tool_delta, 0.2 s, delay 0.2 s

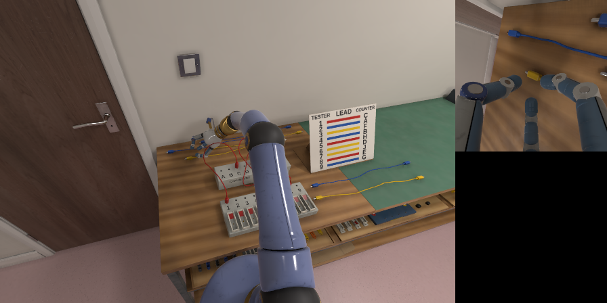R -142 648 685, -71 70 6, 70 71 -6, 29, tips 0 -22 147, 19 11 146, -20 12 146. Base. Head -15 44. Camera 1509, 0 69 72, 100 0 0

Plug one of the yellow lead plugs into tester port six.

R497495524500499499501t500500500i500500500m500500500 B500500500
